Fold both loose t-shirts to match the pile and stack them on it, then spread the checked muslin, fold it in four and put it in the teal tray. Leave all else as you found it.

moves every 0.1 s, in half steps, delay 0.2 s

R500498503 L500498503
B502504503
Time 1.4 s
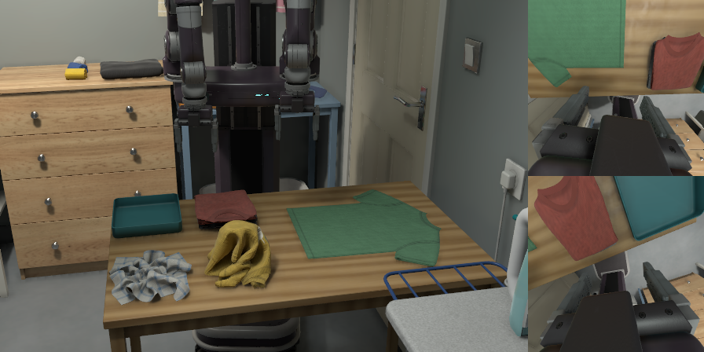C522 R451653678500600499400500503094e445529700 L523639665500600500400500504094e525522702

B507514510
L503500500 B513526518
B518538526
B521547533
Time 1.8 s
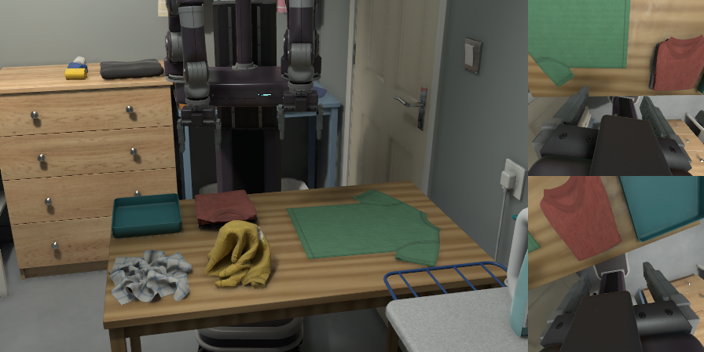C522 R455652676501600499400501501094e449529698 L527638665501600500400501502094e529522701

R507500498 B524551537
B524552537
B523549534
B520543530
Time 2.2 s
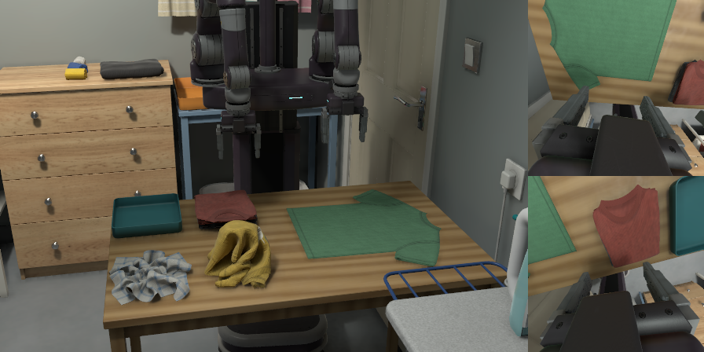C522 R487653663500600499400500491094e474529686 L560639659500600500400500491094e554522696

B515533524
B510521516
B504509506
hold
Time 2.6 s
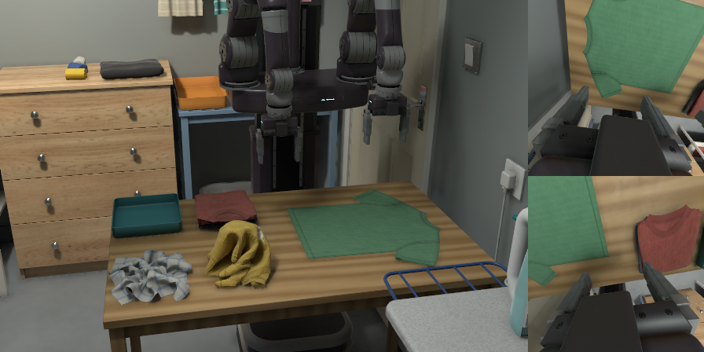C522 R513653655500600499402500482094e500529676 L586639658499600500402499483094e578522694

hold
hold
hold
hold
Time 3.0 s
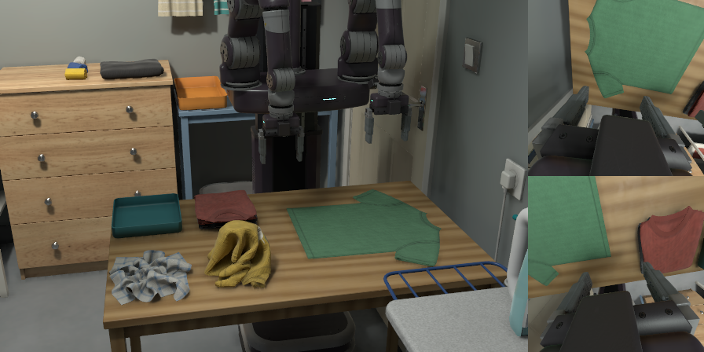C522 R512652656501600499402501482094e503529675 L585638658500600500402500482094e581522694

hold
hold
hold
R500500503500496500500 L498500506500504500500
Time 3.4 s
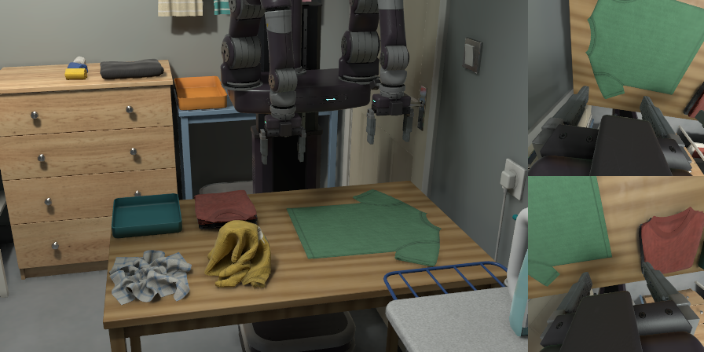C522 R514653655500600499402500482094e503529675 L587639658500600500402500482094e581522694

R503500503500494500497 L499504510500506500497
R503500503500490500500 L501506514500510500500
R503500505500486500496 L499508520500514500497
R505502507500482500500 L498510524500518500500
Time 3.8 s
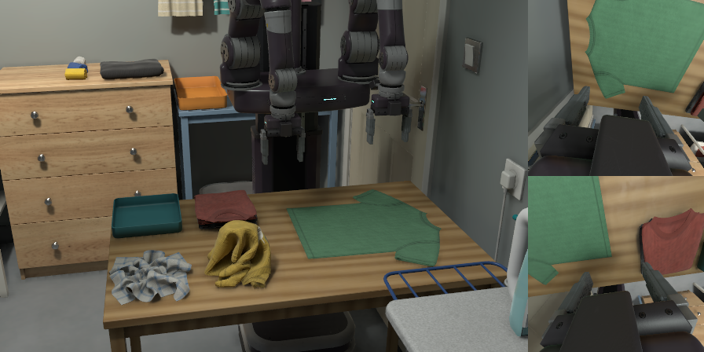C522 R514653655500600499402500479091e504529675 L586640659500600500401500486091e581522694

R508504506500478500496 L498512527500522500497
R508504506500476500500 L498516530500524500500
R508506506500474500495 L498518530500526500496
R508508506500470500500 L499520533500530500500
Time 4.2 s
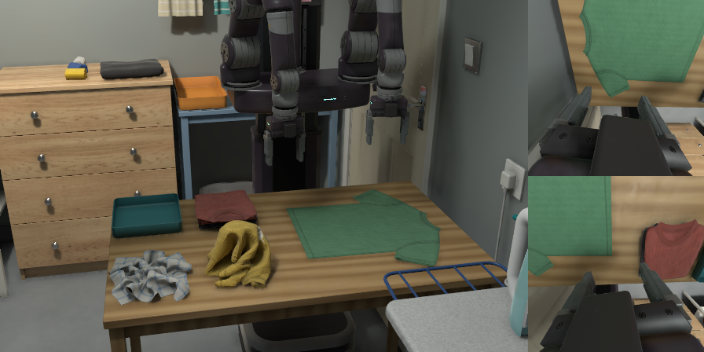C522 R515654656500600500407500464083e505530675 L586643664500600500400500501085e582523695

R509510508498468499495 L499520533500530500495
R509510508498468499500 L499522536500532500500
R506512508500468500496 L497524534500532500496
R508514506500468500500 L499524533500532500500
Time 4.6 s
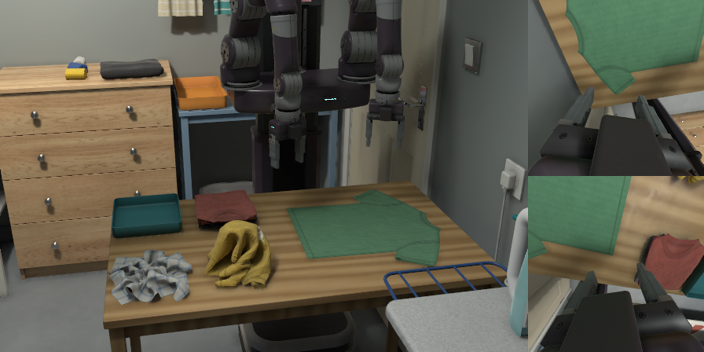C522 R517656658500600499418500443073e507531675 L586647671500600500403500524076e582524694

R508514506500468500495 L500524531500532500496
R506514508500468500500 L498524530498532499500
R506516508501468498495e507506495 L497526529498532499496e503520497
R505518507501468498500 L498526527500532500500
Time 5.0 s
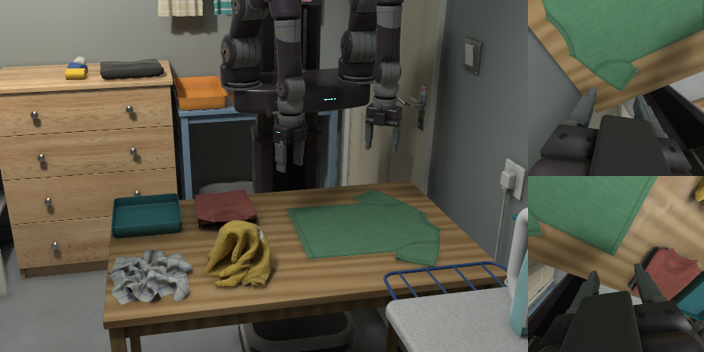C522 R519659659500600499434500425064e510534673 L586653678500600500412500547068e584527692

R505518507500466500495 L499526526500534500495
R506518505500466500500 L498526524500534500500
R505520507500468500495 L498526522500532500496
R503520505498468499500 L498526522500532500500
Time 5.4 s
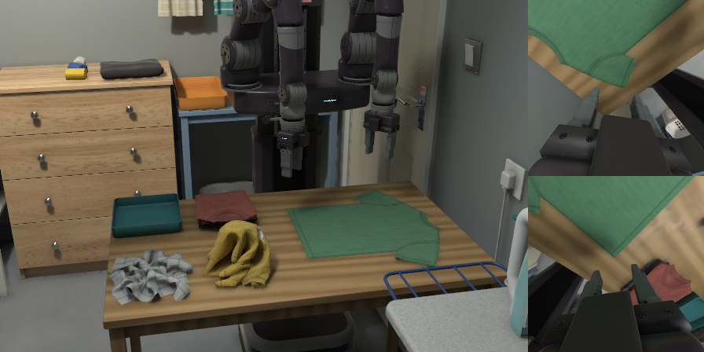C522 R521664660500600500456500410054e512537672 L586660683500600500427500569059e585533691

R503522505498468499495 L499528520500532500496
R505522504500468500500 L499528517500532500500
R503522505500468500495 L497528516498532499496
R500522506500468500500 L499528517498532499500
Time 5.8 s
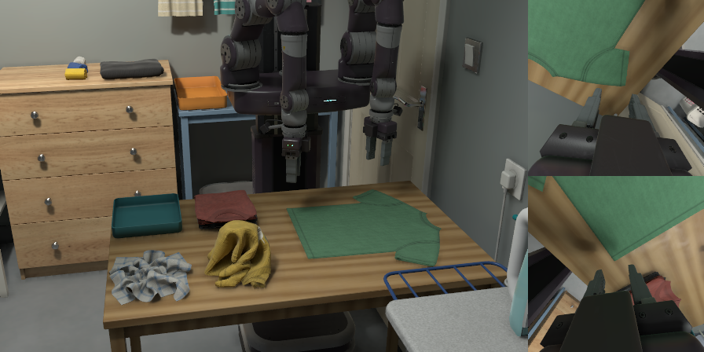C522 R522669661500600500480500402044e515542670 L586667688499600500447500585051e585539691

R500522506500466500495 L498528514500532500495
R502522504500466500500 L498528512500532500500
R500522503500470500500 L499530510498530499500
R499524504498482499500 L499530510500520500500
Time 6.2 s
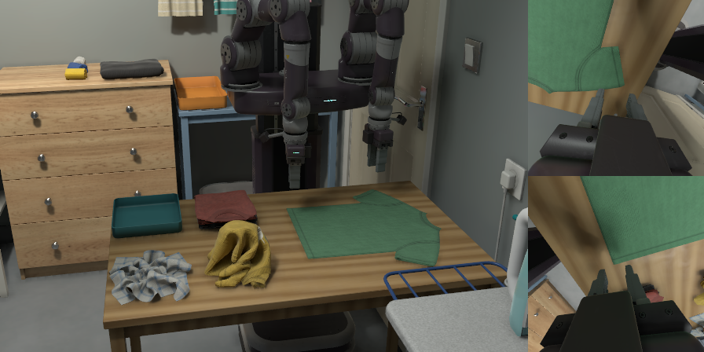C522 R522674661500600500506500400034e517547669 L586673691499600500470500595042e587546688

R499524504498492499500e509524489 L499528507500508500500
R500520503 L498522506
R500518500 L497516503
R497516503 L499514504
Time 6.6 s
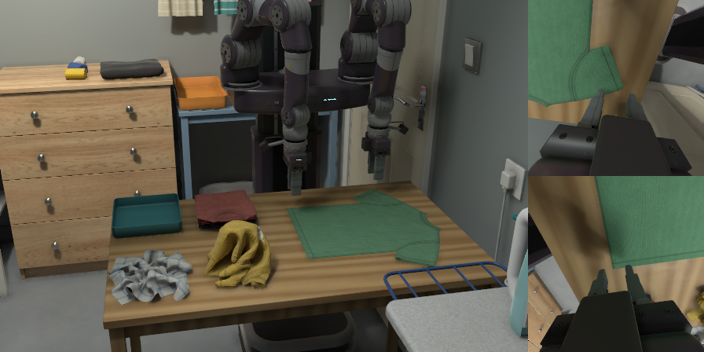C522 R523680662500600500518500402034e518552668 L586680692500600500482500598042e588553684

R499516504 L500516506
R500520503e512520486 L499520504
R499520502e511522483 L499520504
R499520502 L500516503
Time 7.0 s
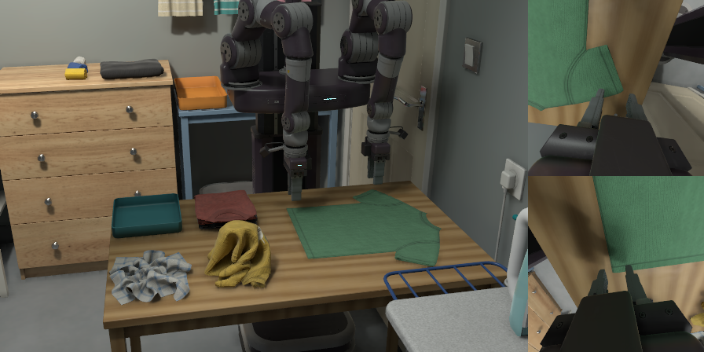C522 R523684662500600500518500402034e519557667 L586684693500600500482500598042e589558683

R499516502 L499512502
R500508503 L497508503
R499504504 L497506503
hold
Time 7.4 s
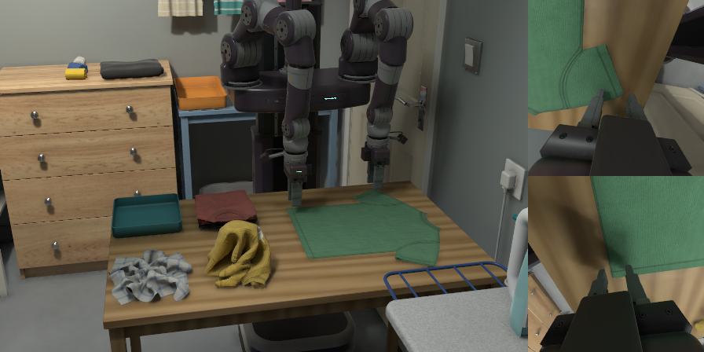C522 R523688662500600500518500402034e521561664 L586688693500600500482500598042e589562681

hold
Le480488564
Le480488564
Le480492564
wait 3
Le480488564
R497498503 L499496502
Le479488566
Le479488566
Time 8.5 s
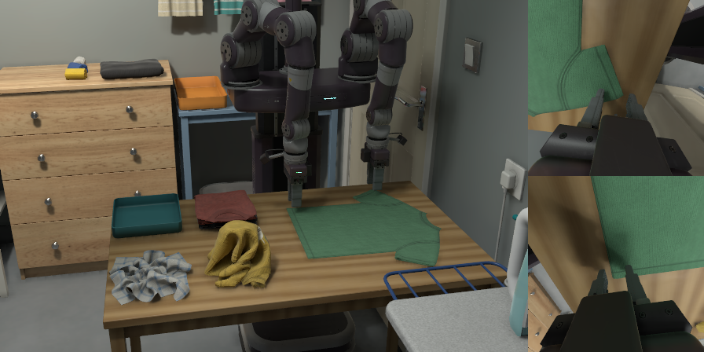C522 R523689662500600500518500402034e521562664 L586689693500600500482500598042e589563681

Le479490566
Le479490566
Le479490566
Le479490566
Le479490566
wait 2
R497500500
R496506499 L500506503
R494514498 L502514501498502499500
R493518496 L503518500
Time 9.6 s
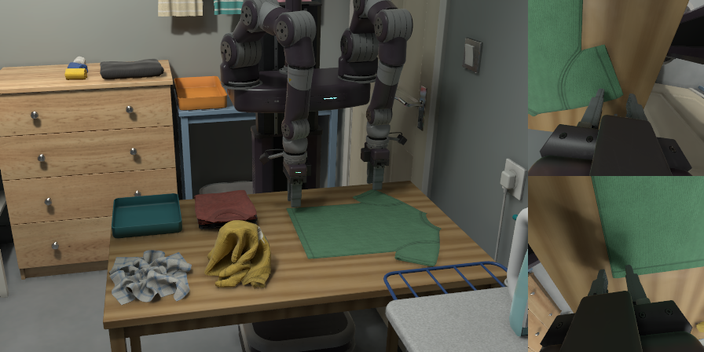C522 R522689662500600500518500402034e521562664 L586689693500600500482500598042e589563681

R493516496 L503516500
R496510499 L500510500501500498500
R499504502 L499504502
R499502502 L499502502
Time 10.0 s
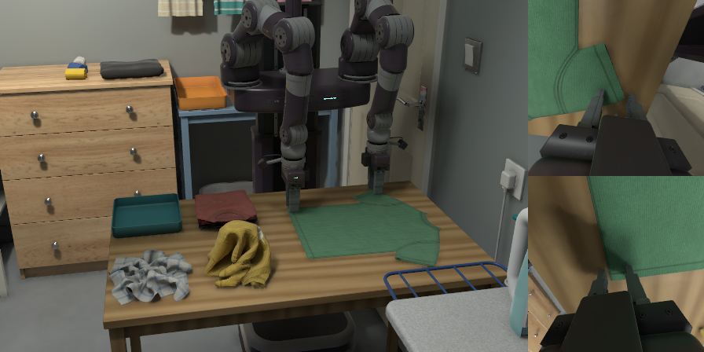C522 R521693661500600500518500402034e520565662 L587693693500600500482500598042e590567680

R499502502 L499502502
R499504502 L499502502
L499502502
L499502502
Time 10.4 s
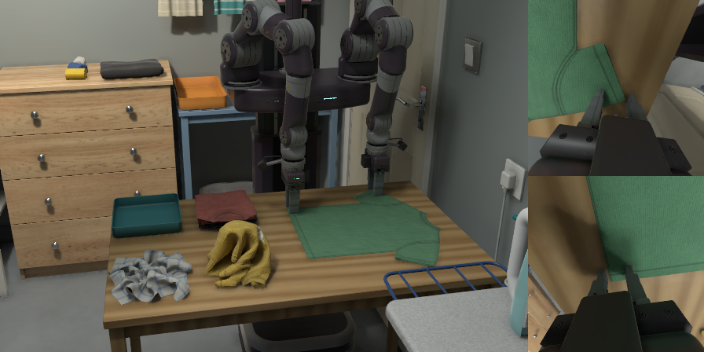C522 R521694661500600500518500402034e520566662 L587694693501600500483500598042e589568680

R499504502
L499502502
R499502502503500500500
hold
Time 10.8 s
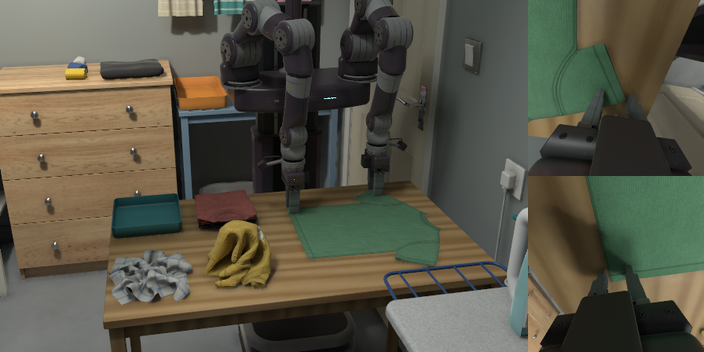C522 R521694661500600499518499402034e520567662 L587694693501600500483501598042e589568680

hold
R499502502500500500500
hold
hold
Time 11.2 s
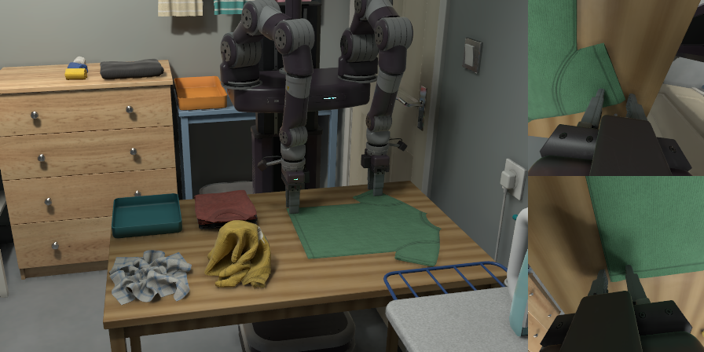C522 R521694661500600500518500402034e520567662 L587694693501600499482501598042e589568680

R499504502500500500496 L500502500502500501495
R500502500 L500502497
R500502497503500500496 L501502496500500500492
R500504497 L501502496
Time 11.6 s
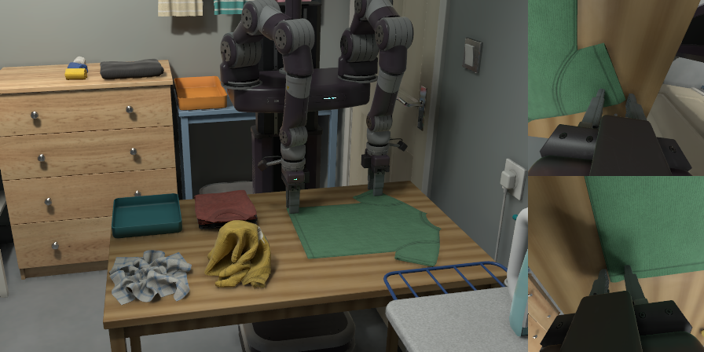C522 R521694661500600499518499402030e520567662 L587694692500600500482501598037e590568680

R500504497500500500496 L501502496500500500493
R500502497 L500504494
R500502497500500500497 L501502496503500500496
L502502494
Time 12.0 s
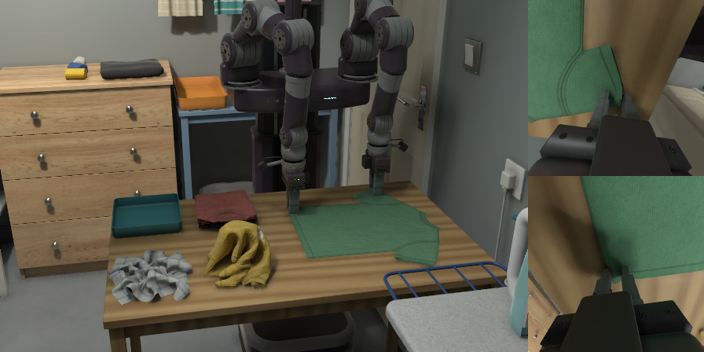C522 R521694660500600500518500402022e520567662 L587694691500600499483501598025e590568679

R500502497500500500496 L500502494500500500495
R500504494 L501502493
R498502496502500501497 L501502496500500500495
R500502497 L501502493
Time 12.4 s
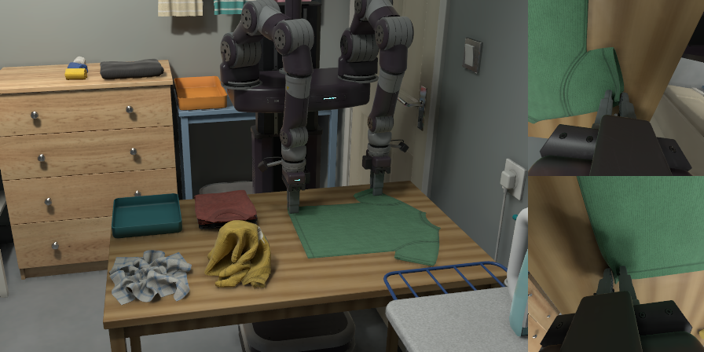C522 R522694659500600499518499402015e520567662 L587694690500600500483500598016e590568679

R500504497501500498494 L500502494500500500494
R500504497501500498494 L500504494500500500495
R500502497500500500500 L501502496
hold
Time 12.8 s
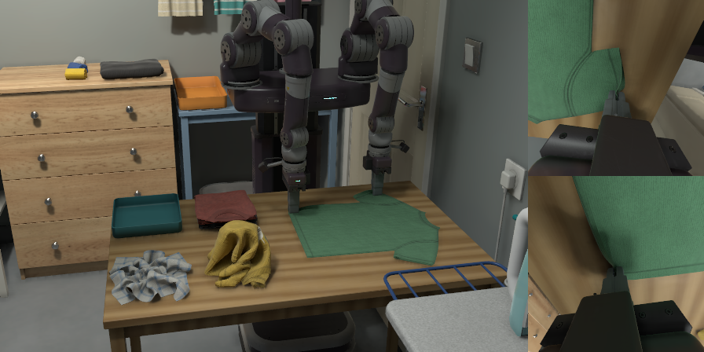C522 R522694658500600500518500402004e519567661 L587694689500600500483500598004e590568679

R498504499
hold
hold
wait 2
Re499504502 Le503508481
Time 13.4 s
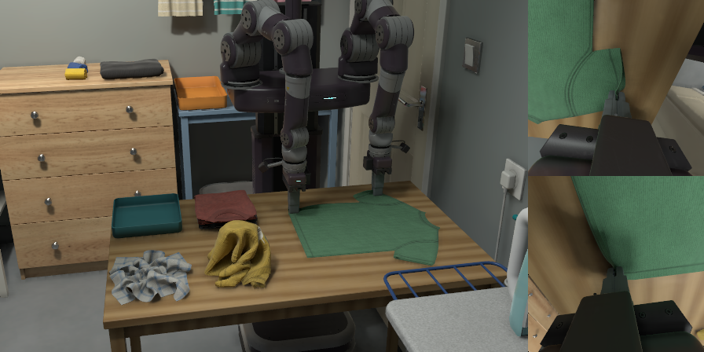C522 R522694658500600500518500402004e519567661 L588694689500600500483500598004e590568679

hold
hold
hold
Le514520436
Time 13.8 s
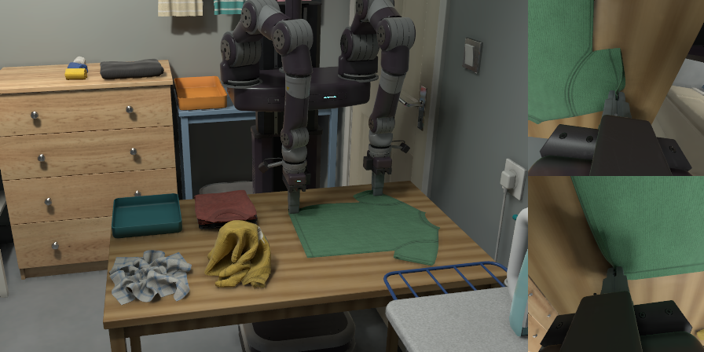C522 R522694658500600500518500402004e519567661 L588694689500600500483500598004e590568677

hold
Le521530410
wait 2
Le526538391
Re495506509 Le526538391
L498500499
R499502502e494504510 L498494499
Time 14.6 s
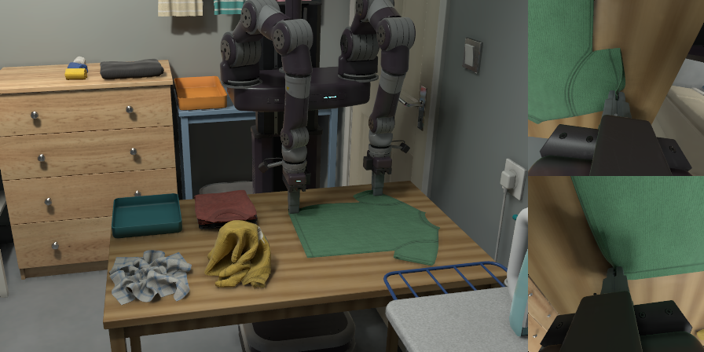C522 R522694658500600500518500402004e519567661 L588694689500600500483500598004e590568677

R497498500502500501500e491502514 L500488497
R496494499503500503500 L500476497
R497492500504500501500 L501468496
R500488500506500500500 L501464493
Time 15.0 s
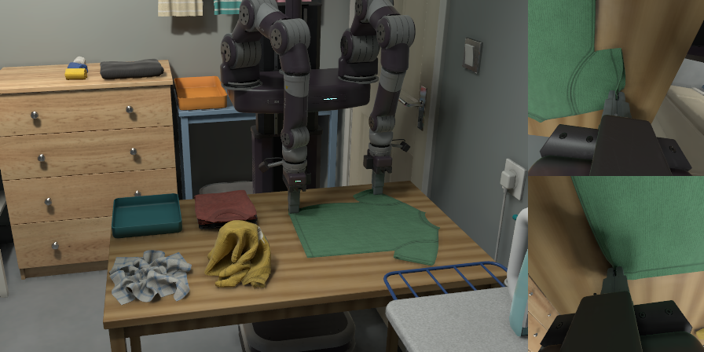C522 R522693658499600501518501402003e517567664 L588692688500600500483500598004e590567677

R501486498506500500500 L500460487503498500500
R501486496507500498500 L502460478
R501486493507500501500 L503462474502500501500
R499486492506500502500 L504464470
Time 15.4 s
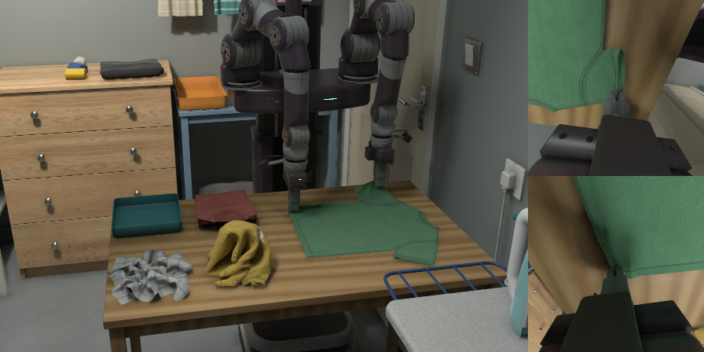C522 R522691657499600505518505402003e516565664 L588683685500600501482499598004e589558679

R501488490506500502500 L506468465503500500500
R502488488507500501500 L504470461
R500490487507500501500e483504511 L505472457
R500490487504500501500 L506478455
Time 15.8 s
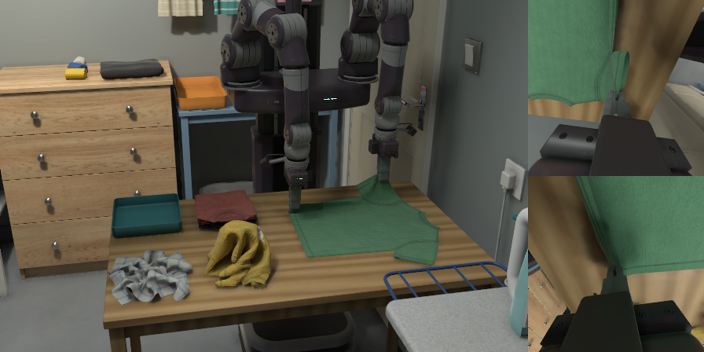C522 R522688655498599510518510402003e515563663 L589676678500600502482498598004e588550681

R500492487504500501500 L507482454503500500500
R502494486507500501500 L506486453502500501500
R502494486 L507490451
R501494490504500501500 L508492457501500498500
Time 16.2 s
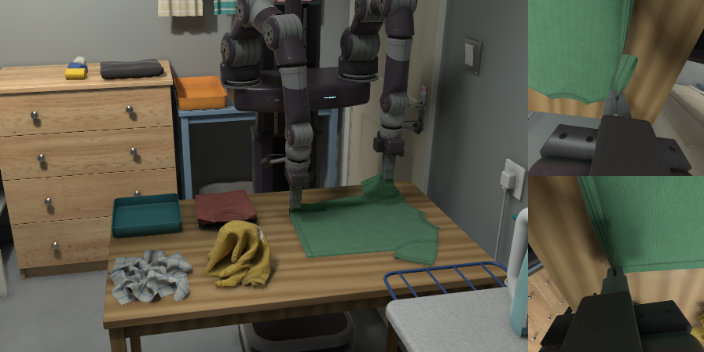C522 R523686651497599514518515403003e513564664 L590671668499600504482496598004e589545674

R499496492504500501500 L506494465
R500498494 L503498474
R501498496502500501500 L501498483
L501498493
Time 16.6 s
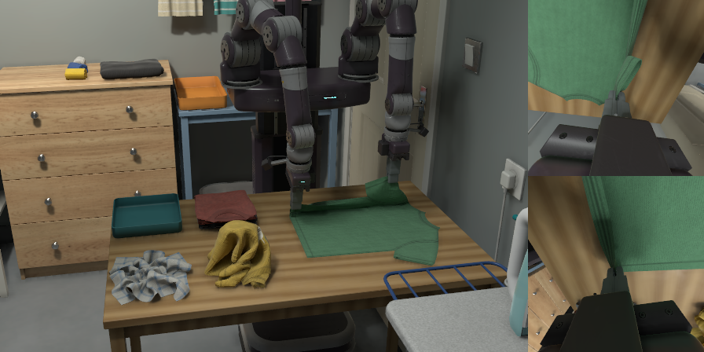C522 R523685649497598518518518403003e512564662 L592670658499600504482496598004e589545672

hold
hold
hold
hold
hold
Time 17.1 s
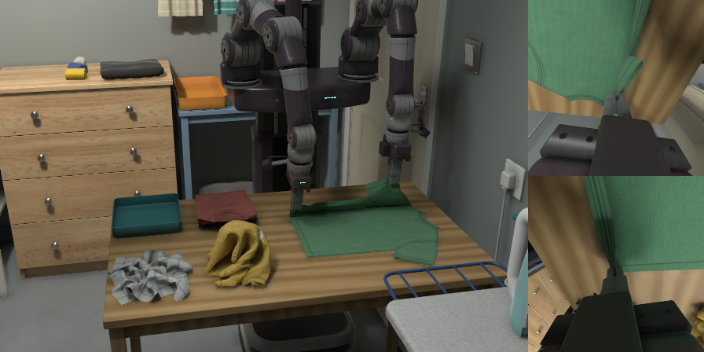C522 R523685648496598519517519403003e512565661 L592670657500600504482496598004e589545671

L499500502
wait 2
R498496499501500498500 L501496496502502501500
R500494494 L503496487
R501496493503500500500 L504500477
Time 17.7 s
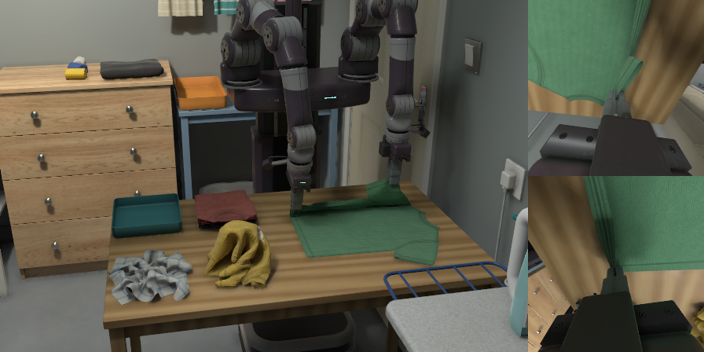C522 R523685648496598519517519403003e512565661 L592670657500600504482496598004e589545671

R502500491504500501500 L504504470501500498500
R502500488504500501500 L505508463
R499502489506500500500 L505514463502500501500
R501502490506500500500 L505518463
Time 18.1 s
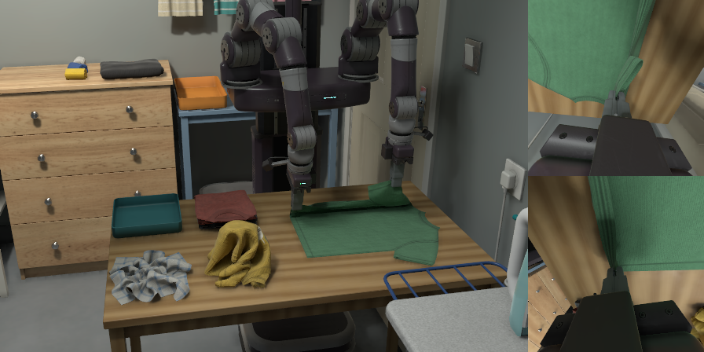C522 R524685646496598521518521404003e512566660 L593670652499600505483495598004e589547670

R501504490504500501500 L505518463500500500500
R501504490504500501500 L504522467
R501506493504500501500 L504526470500500500500
R501506493504500501500 L503528474
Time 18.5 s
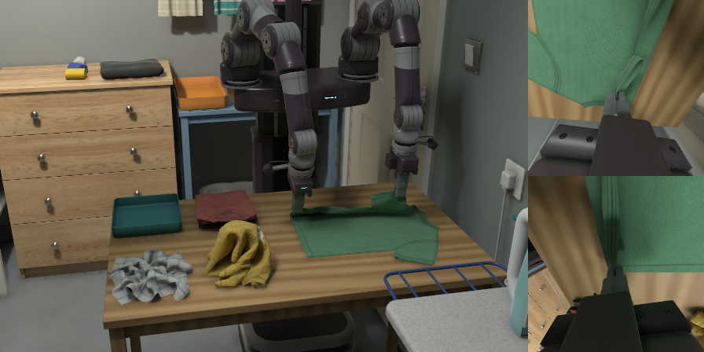C522 R524686644496597525518525405003e512568658 L595674643499600507483493598004e589553666

R500508494506500502500 L502530478500500500500
R500508494506500502500 L503532484
R500508497506500500500 L503532487500500500500
R500508500504500498500 L501530490
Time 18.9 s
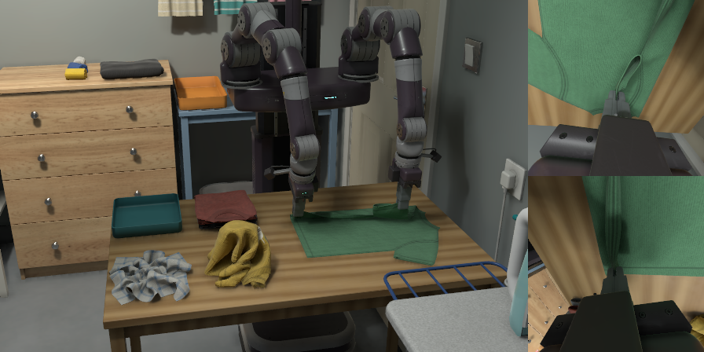C522 R524688642495596529517529406003e512572656 L595681636498600508483492598004e590562663

R500508500503500500500 L498528496500500500500
R499506502503500503500 L500520500
R499504502 L500512500500500500500
L499506502
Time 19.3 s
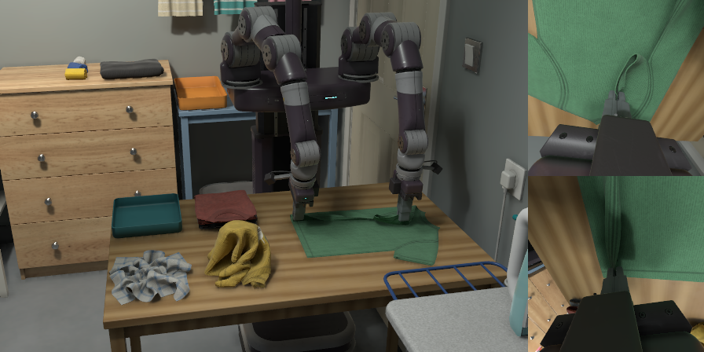C522 R524690641495594533517533407003e512576655 L596688634498600509483491598004e590569661

hold
hold
hold
R499498502501500498496 L499498502500500500496
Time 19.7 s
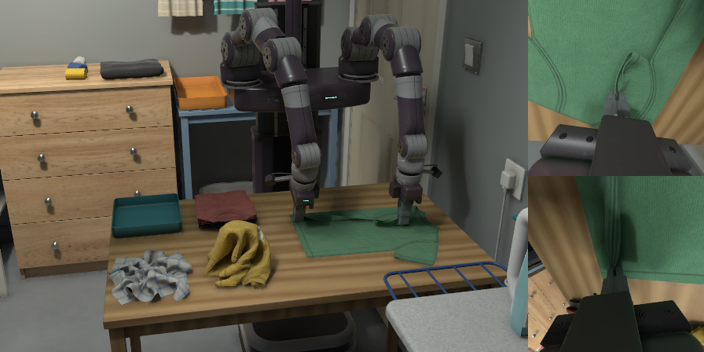C522 R524690641494594533517534407003e512577654 L596690634498600509483491598004e590571660

R500498500 L500498500
R500498500500500500507 L500498500500500500507
R500498500 L500498497
R500498497500500500512 L501498496500500500515
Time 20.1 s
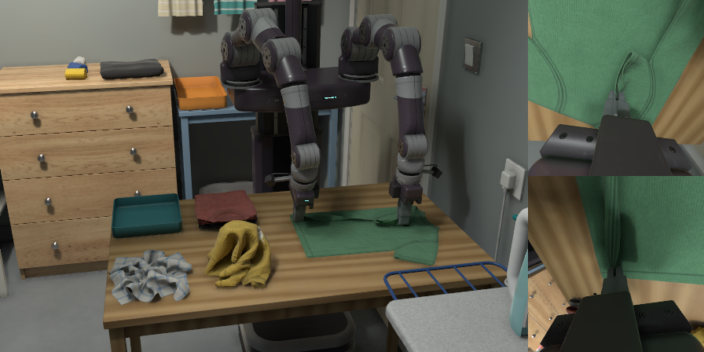C522 R524690641494594534517534408003e512577654 L596690634498600509482491598004e590571660

R500498494 L501498493
R500498494500500500510 L501498490498500499511
R501500493 L501498490
R501500490500500500505 L502496488500500500507
